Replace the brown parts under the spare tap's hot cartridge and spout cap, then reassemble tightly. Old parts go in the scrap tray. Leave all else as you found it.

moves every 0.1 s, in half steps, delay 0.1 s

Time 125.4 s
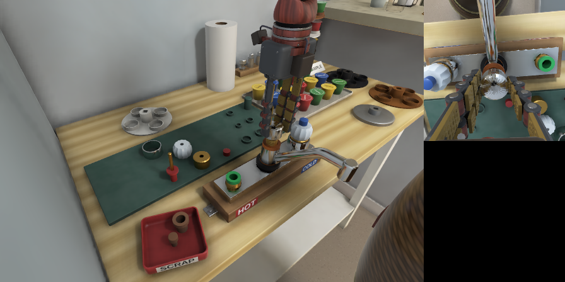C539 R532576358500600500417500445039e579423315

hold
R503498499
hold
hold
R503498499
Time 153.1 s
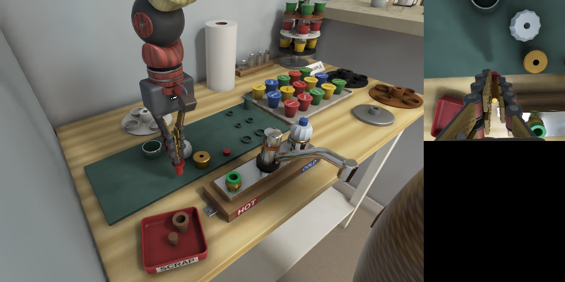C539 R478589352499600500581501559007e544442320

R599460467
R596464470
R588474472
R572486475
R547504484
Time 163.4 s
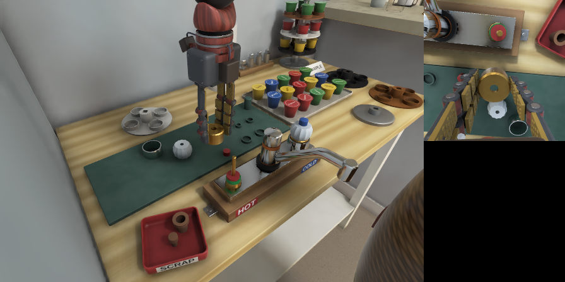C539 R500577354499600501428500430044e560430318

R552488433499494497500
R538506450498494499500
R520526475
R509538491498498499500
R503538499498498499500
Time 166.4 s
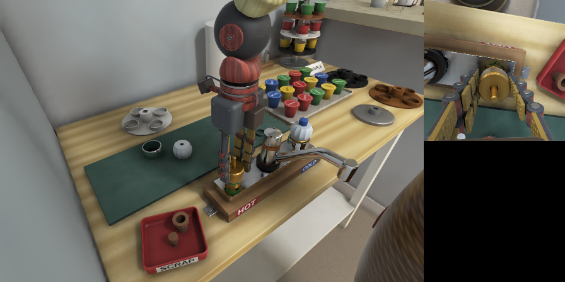C539 R509593341500600500432500426044e558434315

R503508499
R503508499
R503506499
R503506499
R503508499
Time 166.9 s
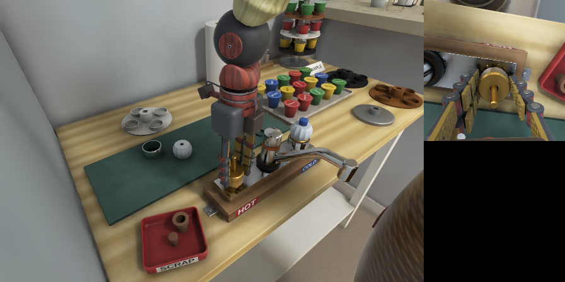C539 R509596341500600500432500426044e556436316

R503496499
hold
hold
hold
hold
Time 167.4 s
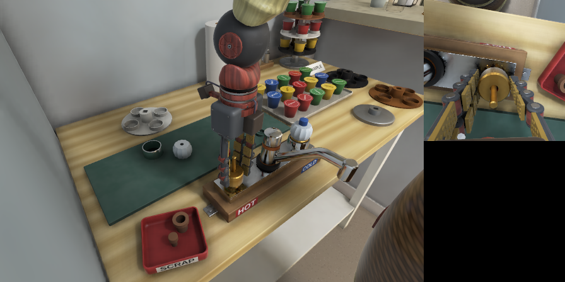C539 R509596341500600500432500426044e556436316

hold
R506500501
R507502504
hold
R503502504
hold
R500502500502500501500
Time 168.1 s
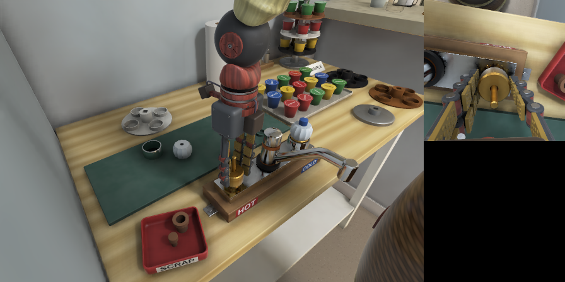C539 R509596341500600499432500426044e556436316

R501502498
R502502496
hold
R505500496
R506500497
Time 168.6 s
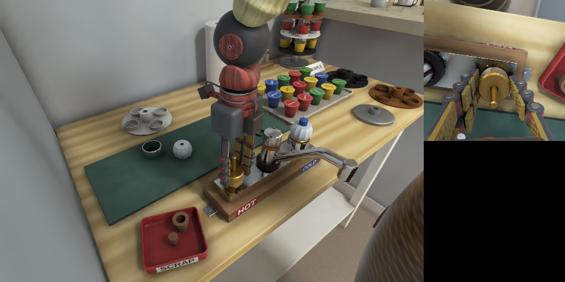C539 R509596341500600500432500427044e556436316

R507500499
hold
R507502499
hold
hold
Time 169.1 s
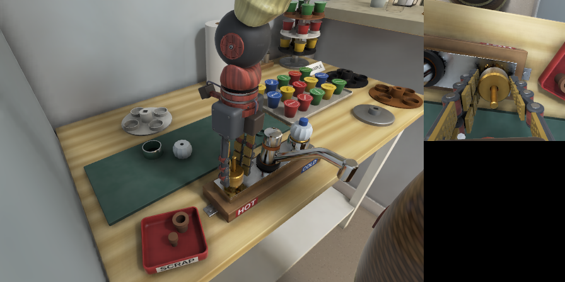C539 R509596341499600500432500426044e556436316

hold
R504506500
hold
hold
R504504500500546500500
R503502499500592500500
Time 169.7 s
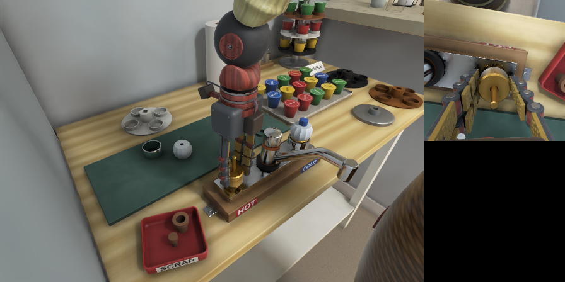C539 R509596341500600500430500428044e556436316

R501496498499612502500
R502494501499614502500
R502494501499614502500
R502494501499614502500
R502494501499614502500
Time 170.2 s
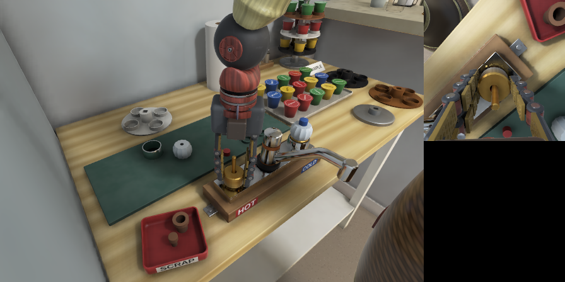C539 R509597341500600500402500521044e556436316

R502494501499614502500
R502494501500614500500
R502494501500616500500
R504494502500616500500
R504494502500614500500
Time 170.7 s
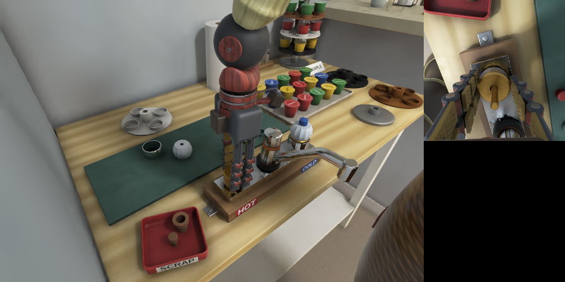C539 R509597341500600500469500595044e555436316

R504494502500614500500
R504494500499614502500
R504494500499614502500
R504494500500614500500
R504494500500614500500
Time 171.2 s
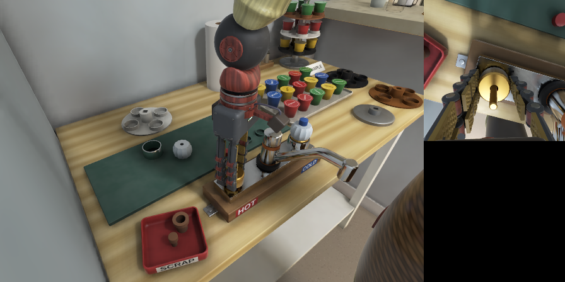C539 R509597341500600500565500576044e555436316

R504494500499614502500
R504494500499614502500
R503494499499614502500
R503494499499614502500
R503492499499614502500
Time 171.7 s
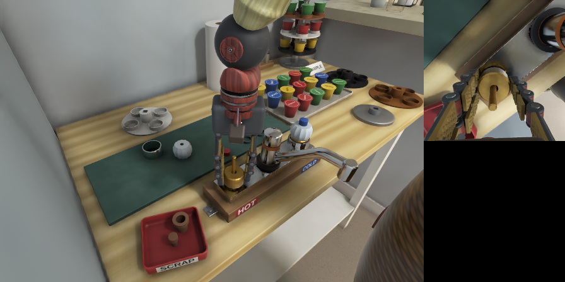C539 R509597341500600500599500483044e555436316

R503492499499616502500
R503492499499616502500
R503492499500614500500
R503492499500614500500
R501492498502614501500
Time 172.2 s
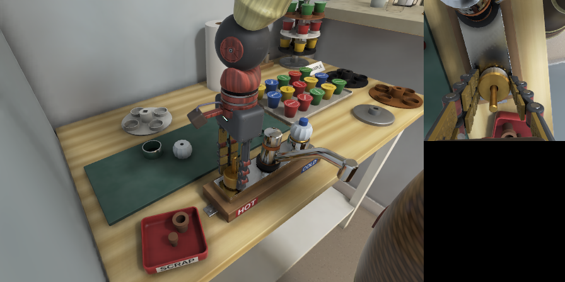C539 R510597341500600500535500406044e555436316

R501492498502606501500
R503492499499568502500
hold
R503492499502504501500
hold
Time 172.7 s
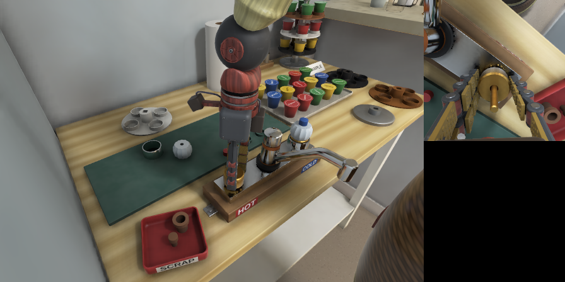C539 R510597341500600500475500403044e555436316

hold
R503496499500500500500
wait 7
R503496499500500500510
hold
hold
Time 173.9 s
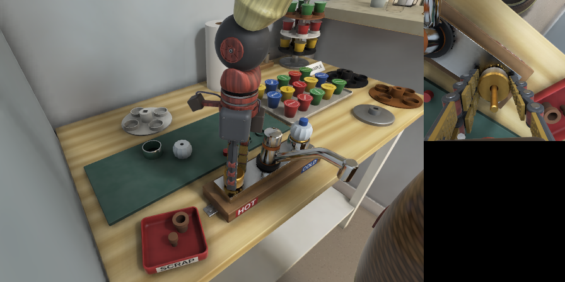C539 R510597341500600500475500403044e555436316

hold
hold
R504498500
hold
R503496499500472500500
R503494499502426501500
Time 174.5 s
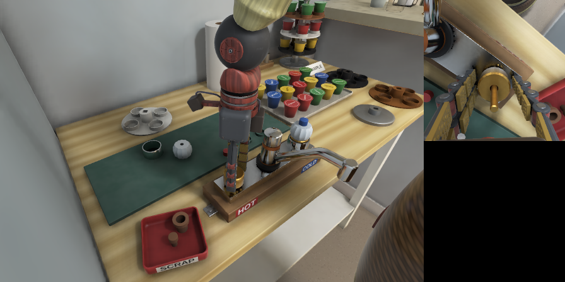C539 R509597341500600500475500403054e555436316

R503492499502396501500
R503494499500388500500
R502496501500386500500
R502498501500386500500
R504496500500386500500
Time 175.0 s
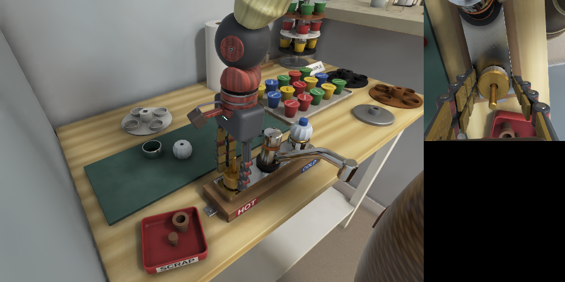C539 R509596341500600500556500417054e555436316

R504496500500386500500
R503496499500386500500
R503496499500386500500
R503496499500386500500
R503496499502386501500
